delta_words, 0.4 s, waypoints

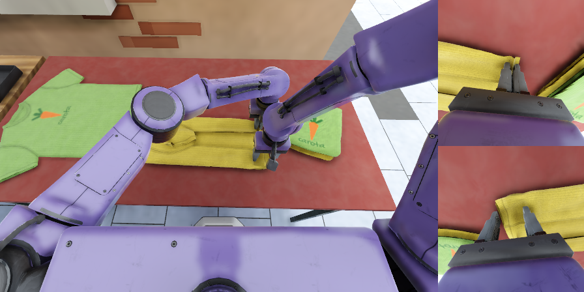R 153 555 256, 0 100 -1, -100 0 3, 50. L 153 571 398, 0 100 0, 100 0 -2, 7. Base. Head 0 62. Camera 589, 0 88 47, 100 0 0

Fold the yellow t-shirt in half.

R left 4 down 16 away 3 tipaway 0 L down 3 tipaway 0 close 2 B500500500 E499500
